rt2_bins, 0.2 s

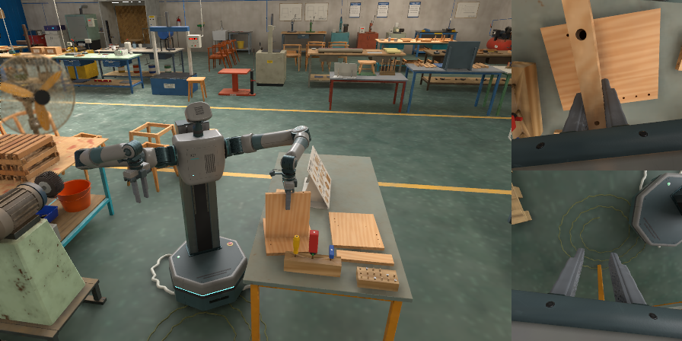R 468 -386 350, 0 2 -100, -64 77 1, 42. L 618 335 216, 0 0 -100, -94 33 0, 18. Base. Camera 2073 -404 1220, -84 32 -44, 36 93 -1

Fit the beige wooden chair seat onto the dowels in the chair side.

0 129 129 128 128 128 128 172 128 129 147 128 128 139 255 128 128 128
